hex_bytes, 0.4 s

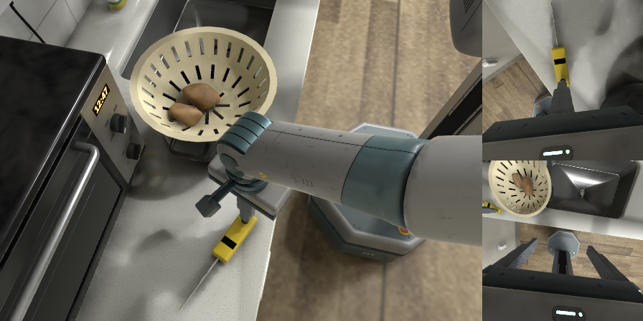R 150 311 673, 0 100 0, 23 0 97, 128. L 9 676 242, 0 100 0, -81 0 58, 0. Camera 730, 0 88 47, 100 0 0

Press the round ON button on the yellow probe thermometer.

8008008008008008000007F98088678177E97FFFFF
